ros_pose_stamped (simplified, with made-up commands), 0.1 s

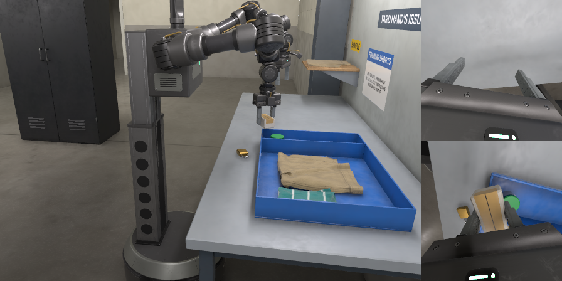R 451 -102 944, 0 0 -100, 91 41 0, 49. L 541 309 1053, 4 8 -100, -44 -89 -9, 110. Base. Camera 399 -1531 1359, -12 93 -34, 99 13 0
right_pose: {position: {x: 0.4509, y: -0.1017, z: 0.9438}, orientation: {x: -0.543, y: -0.840, z: 0.001, w: 0.002}}
right_gripper: {position: 0.0494}
left_pose: {position: {x: 0.5413, y: 0.3094, z: 1.0533}, orientation: {x: -0.972, y: 0.229, z: -0.010, w: 0.044}}
left_gripper: {position: 0.1100}
base: {forward: 0.0000, left: 0.0000, turn_left: 0.000}

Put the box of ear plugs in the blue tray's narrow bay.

right_pose: {position: {x: 0.4887, y: -0.1053, z: 0.9447}, orientation: {x: -0.593, y: -0.805, z: 0.001, w: 0.002}}
right_gripper: {position: 0.0476}
left_pose: {position: {x: 0.5414, y: 0.3094, z: 1.0533}, orientation: {x: -0.972, y: 0.229, z: -0.010, w: 0.044}}
